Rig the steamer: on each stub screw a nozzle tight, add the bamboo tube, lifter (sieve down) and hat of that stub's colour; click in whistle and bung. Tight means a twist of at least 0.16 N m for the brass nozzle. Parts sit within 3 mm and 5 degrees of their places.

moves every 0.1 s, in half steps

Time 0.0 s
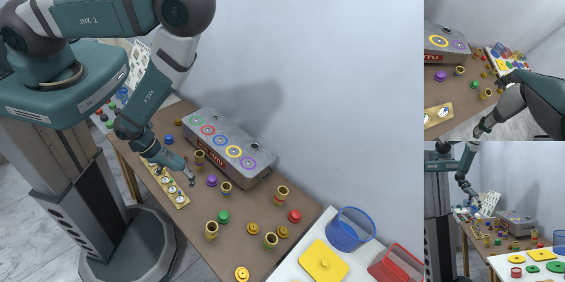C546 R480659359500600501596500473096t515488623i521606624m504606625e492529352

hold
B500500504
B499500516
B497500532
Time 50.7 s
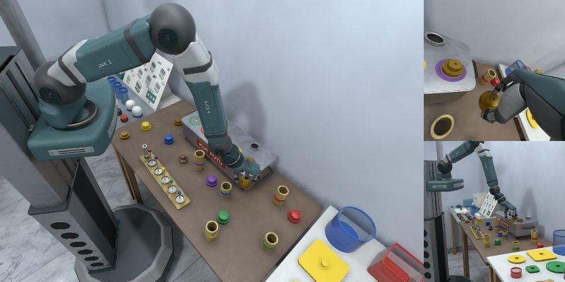C546 R542682377501600500600499496027t515517624i515573625m507544563e483548375

R465480605502478502500
R465484605502478502500
R465486607502478500500
R463488607500476500500
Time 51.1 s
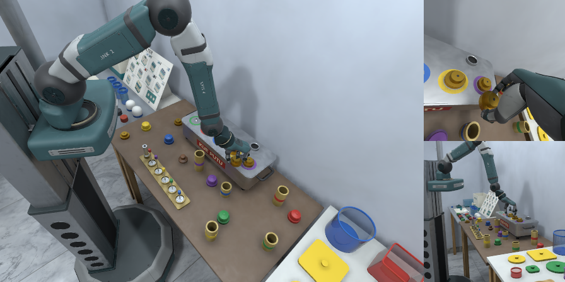C546 R535679399500600500599500512027t515517624i515573625m507545563e480543387

R463486607500476500500
R465486607502476500500
R463488607502476500500
R463492607500476500500
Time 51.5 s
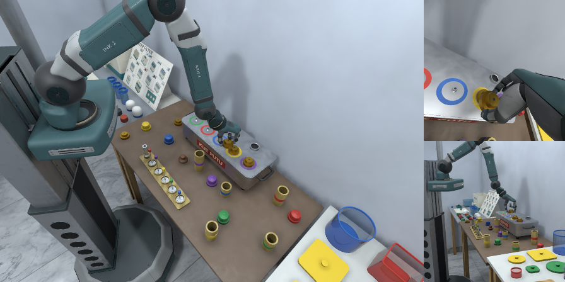C546 R528676421501600500595499530027t515517624i515573625m507545563e476540399

R464508601500476500500
R469526589500480500500
R479536559502488500500
R489536530502494500500
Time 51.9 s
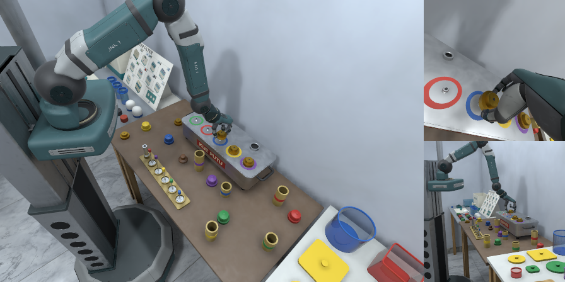C546 R522681436500600500591500541027t515517624i515573625m507545563e474544410

R496522509
hold
hold
R500498502
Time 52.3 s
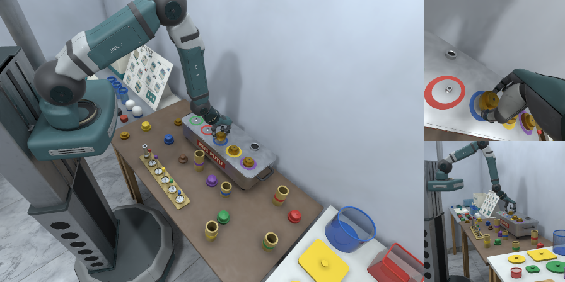C546 R522684437501600500591499542027t515517624i515573625m507545563e475547411

hold
R500504500
R500510500
R500514500
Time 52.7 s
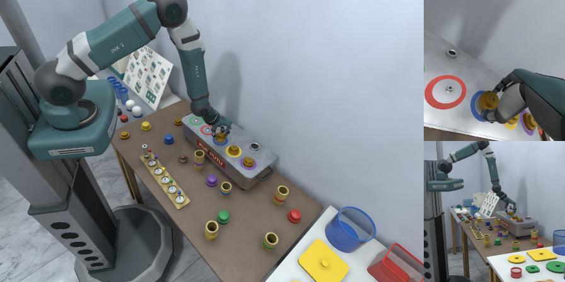C546 R522686437500600500591500542027t515517624i515573625m507545563e476548412

R500514500
R500512500500500500500
R500510500
hold
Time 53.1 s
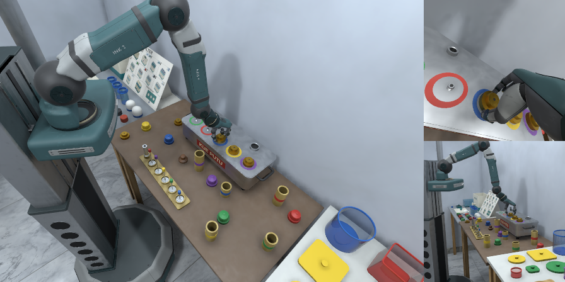C546 R522688437500600500591500542027t515517624i515573625m507545563e477550412

hold
R498502498t502513498i501488498
R495502497t500504500i500496500
R489504494t500499500i500501500
R486506489t500496500i500502500
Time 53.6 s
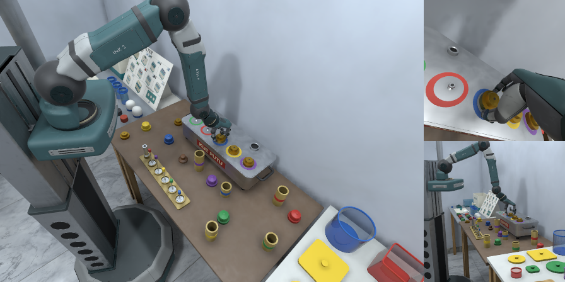C546 R522688437501600500591499542027t515517624i515575626m507545563e477550412

R485506476500504502500t500493500i501503500
R486506462500506502500t500492500i500507500m500499505
R476506458500506502500i500504499m500498507
R467504464500504502500i500501499m500498508
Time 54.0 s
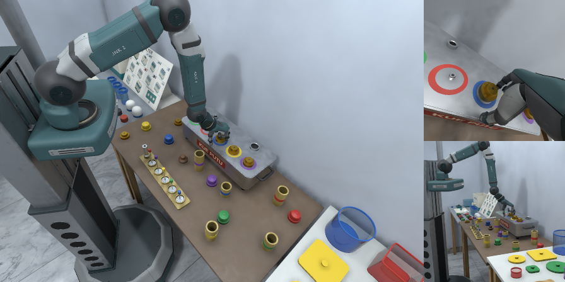C546 R519689431501600500592499539042t515510624i515589625m507544567e478550410

R458502477m500500506
R452502488500498502500i501493501m500501504
R452502506500494502500i503490502
R460502526500490500500i505488502
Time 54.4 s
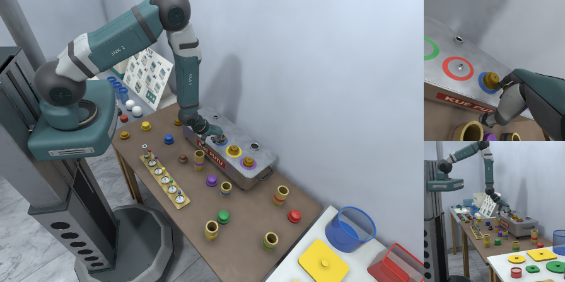C546 R511689427500600501593500538043t515508624i512588625m507544573e477548409

R474502546498486500500i505492501
R491504551498486502500m500500501
R511502543i502504500
R525502534500496502500i501507500
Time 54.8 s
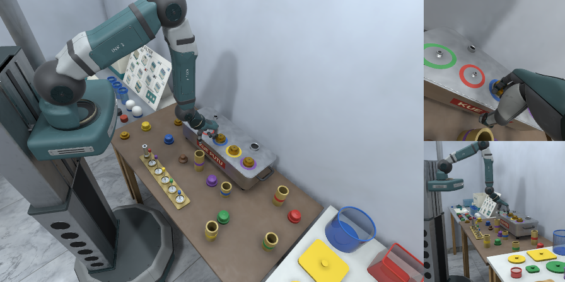C546 R508689435500600500589500545035t515509624i517575625m507544574e475549414

R536502522i500511501
R543502509500502500500i499515501
R541500488500506500500i497515500
R535502471500510500500i495511499
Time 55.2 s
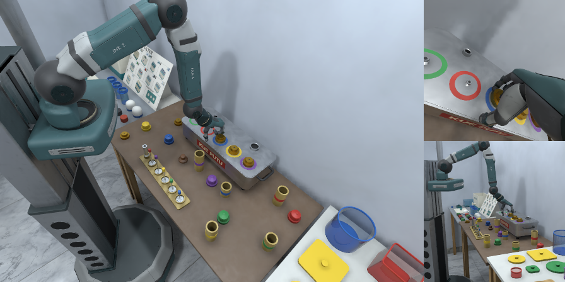C546 R515689438500600500590500544042t515509624i519588626m507544574e476550414

R521500461500510500500
R505500458500510500500i497499500
R488500461500508500500i497495500
R477500464i498492500
